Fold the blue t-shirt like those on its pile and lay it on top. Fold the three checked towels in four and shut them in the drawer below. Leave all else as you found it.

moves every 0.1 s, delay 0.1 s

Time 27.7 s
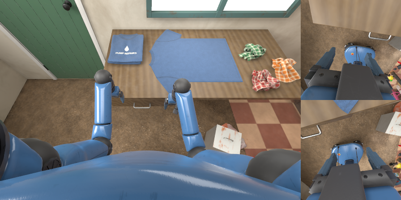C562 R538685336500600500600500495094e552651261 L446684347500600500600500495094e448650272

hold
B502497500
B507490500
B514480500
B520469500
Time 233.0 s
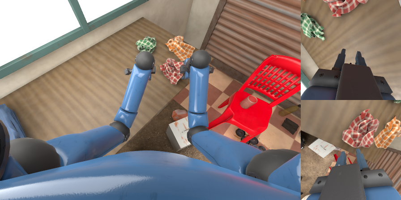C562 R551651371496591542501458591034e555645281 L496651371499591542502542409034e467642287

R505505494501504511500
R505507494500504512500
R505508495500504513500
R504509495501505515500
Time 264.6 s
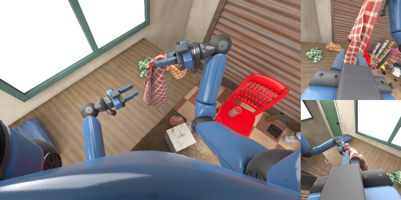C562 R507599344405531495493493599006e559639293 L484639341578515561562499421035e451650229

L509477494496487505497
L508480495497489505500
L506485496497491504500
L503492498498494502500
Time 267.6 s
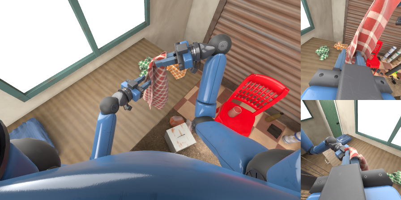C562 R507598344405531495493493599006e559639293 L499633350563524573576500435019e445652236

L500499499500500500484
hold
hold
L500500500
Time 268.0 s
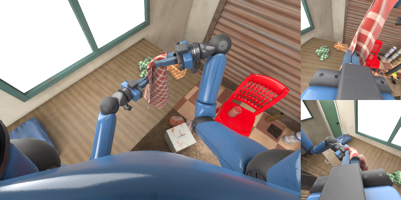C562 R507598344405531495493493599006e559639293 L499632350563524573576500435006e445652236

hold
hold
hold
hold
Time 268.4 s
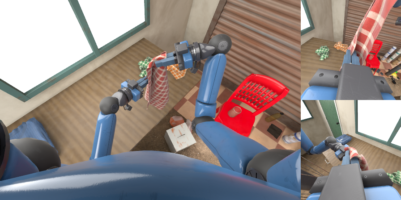C562 R507598344405531495493493599006e559639293 L499632350563524573576500435006e445652236

hold
hold
hold
hold
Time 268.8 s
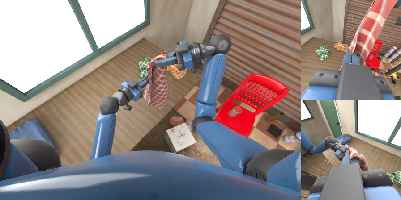C562 R507598344405531495493493599006e559639293 L499632350563524573576500435006e445652236

hold
hold
hold
hold
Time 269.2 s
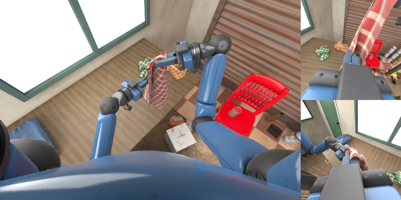C562 R507598344405531495493493599006e559639293 L499632350563524573576500435006e445652236

hold
hold
hold
R500501500500501499500 L495499503501501503500
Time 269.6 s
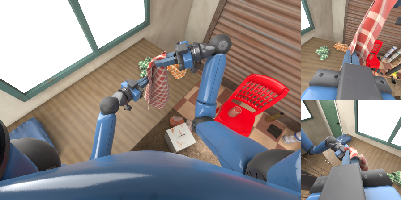C562 R507598344405531495493493599006e559639293 L499632350563524573576500435006e445652236

R501502500501503497500 L489499506501501507500
R501503500501504497500 L485499508502501509500
R501504500501505497500 L483499509502502509500
R500504500501505496500 L482499509502502510500
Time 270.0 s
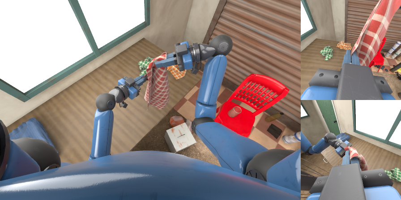C562 R507600345406535501498492600006e559639291 L493632353562530573573511433006e447652241

R500504500501506496500 L482499509503502511500
R500505500502506496500 L481499510503502512500
R500505499502506495500 L479499511503503513500
R500505499502507495500 L478499511503503514500
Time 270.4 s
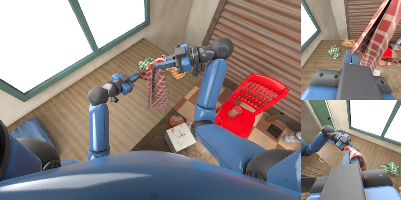C562 R507602345409541510506490599006e558641289 L484632358559537572567527431006e448653248

R500506500501507495500 L478499511503503515500
R500506500501507495500 L478499511503503515500
R500506499502507494500 L478498511503503515500
R499506499502508494500 L478498510504503516500
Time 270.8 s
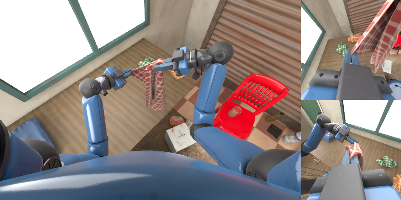C562 R507605344415548521516486598006e556642286 L474631363553546571556544430006e447652257

R499507499502508494500 L478499510504503517500
R499507498502508494500 L478499509504503517500
R500507498503509494500 L479498509504503517500
R500507499502509494500 L481498508503503517500
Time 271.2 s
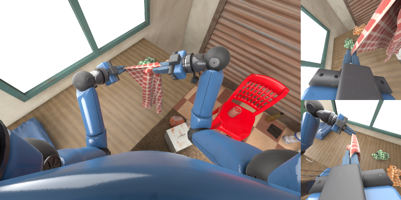C562 R507608344423554533527481594006e554644282 L465630367544554572538561431006e446651265

R499507498501509494500 L482499507502504518500
R498507498501509495500 L483499506501506517500
R497508497501510496500 L483499505500508516500
R495508496500510496500 L483499505499508516500
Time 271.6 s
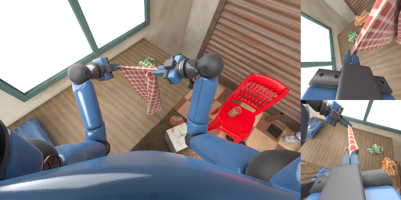C562 R505612343433560544539478589006e551646278 L458630370536563569515570430006e445650273

R493508494499510495500 L483499505499508516500
R493507494500510495500 L484499505499508516500
R492507493500510496500 L484500505499508516500
R491508492500510496500 L485500505499507516500
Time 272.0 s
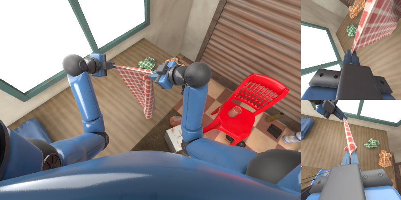C562 R501616342445564553550475583006e546648273 L452629371529571564489569429006e443647281

R491507492500510496500 L485499504499507515500
R491507491500509496500 L486499504500507515500
R490507491500509496500 L486500504500507514500
R489507490500509497500 L487499504499506514500
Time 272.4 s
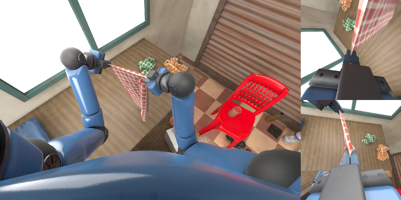C562 R496620338457568560560472575006e542649268 L446629373519577561466564431002e442645286

R487507491500508497500 L491499502499507513500
R486508492500507497500 L493498501500507513500
R487508493500507497500 L493499500499506512500
R488507493499507497500 L494499500499505511500
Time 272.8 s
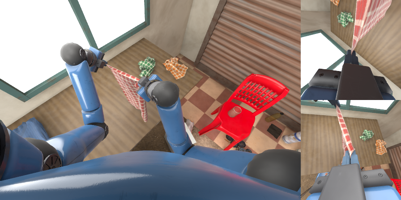C562 R491623335468570564567469568006e539649264 L442629374510580559447554434002e443643289

R488506493499506497500 L495498500500505510500
R488506493500506497500 L495498500500505510500
R489505494500506498500 L496499500499505509500
R490505495500505498500 L497499499499505508500
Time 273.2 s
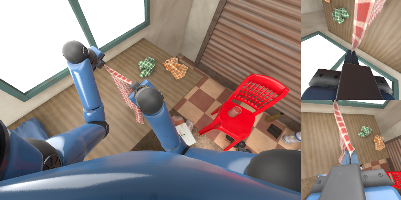C562 R485626332477571566572466561006e535648262 L440628374502582558435545439002e444643291

R492504495500504498500 L497499499500504507500
R495502497
hold
hold
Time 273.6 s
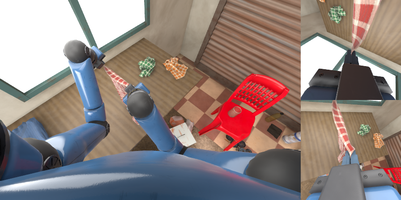C562 R483627331481572567573465559006e533648261 L439628374499582558430541441002e444643291

hold
hold
R500500499
hold
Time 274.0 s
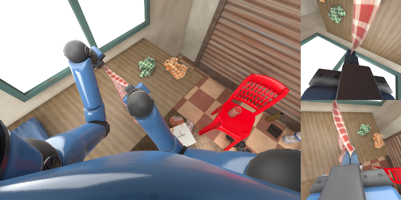C562 R483627331480572567573465559006e533648261 L439628374499582558431541441002e444643290

hold
hold
R502501500499498502500 L503499499
R504501500498495504500 L505500499500501500500
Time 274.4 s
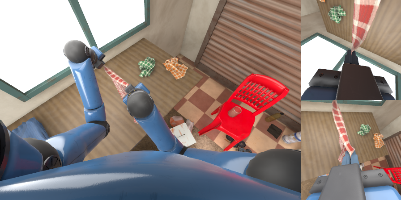C562 R483628331479572566573466560006e534648261 L440628373499582558431541441002e444643291

R506501501497492506500 L508501499
R506501500497491508500 L509501498500502499500
R507501500496490508500 L510500498
R506501500496489509500 L510501497500502499500
